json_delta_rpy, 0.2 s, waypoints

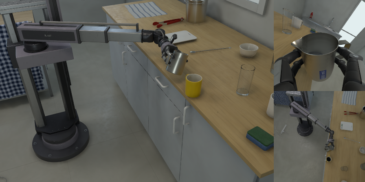R 719 695 116, 98 -3 -19, 6 -89 45, 77, tips 18 -47 147, 18 46 147, -18 47 147, -18 -49 147. Camera 1824 69 792, -78 28 -56, 36 93 -4

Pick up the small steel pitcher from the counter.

{"arm": {"position": {"x": 16.3, "y": -31.5, "z": 7.1}, "rotation": {"roll": -4.8, "pitch": -1.3, "yaw": -7.5}, "grip": 0.49, "thumb": {"thumb_x": 0.0, "thumb_y": 31.1, "thumb_z": -5.3}, "index": {"index_x": 0.0, "index_y": -46.1, "index_z": -12.3}, "middle": {"middle_x": 0.0, "middle_y": -47.3, "middle_z": -12.3}, "ring": {"ring_x": 0.0, "ring_y": 52.1, "ring_z": -14.6}}}
